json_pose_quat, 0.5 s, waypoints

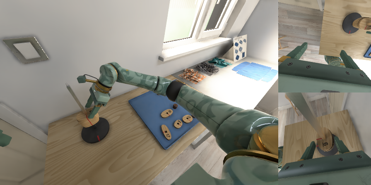R 537 39 169, -6 66 -75, 100 8 0, 64. L 414 256 298, 0 0 -100, 0 -100 0, 110. Base. Head -28 42. Camera 193 -39 521, 66 -35 -67, -47 -88 0
{"right": {"position": [0.537, 0.039, 0.169], "rotation": [0.261, -0.635, -0.687, -0.238], "gripper": 0.064}, "left": {"position": [0.414, 0.256, 0.298], "rotation": [0.000, 1.000, 0.000, 0.000], "gripper": 0.110}, "base": [0.000, 0.000, 0.000], "head": [-0.490, 0.731]}

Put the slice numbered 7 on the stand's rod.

{"right": {"position": [0.560, -0.124, 0.205], "rotation": [0.211, -0.689, -0.658, -0.219], "gripper": 0.082}}
